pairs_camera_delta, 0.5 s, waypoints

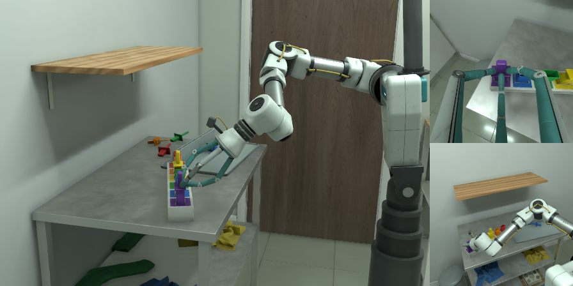R -80 112 1331, -73 67 12, 22 7 97, 15, tips 0 -20 199, 17 9 200, 1 -1 192. Base. Camera 567, 1 -96 -27

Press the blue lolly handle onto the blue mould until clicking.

position x=+11 y=-25 z=-5 rotation rx=+0.0 ry=+0.5 rz=+0.1 grip=+14 thumb thumb_x=+0 thumb_y=-3 thumb_z=+1 index index_x=+3 index_y=+2 index_z=+0 middle middle_x=-17 middle_y=+11 middle_z=+6 | base forward=+0 left=+0 turn_left=+0.0
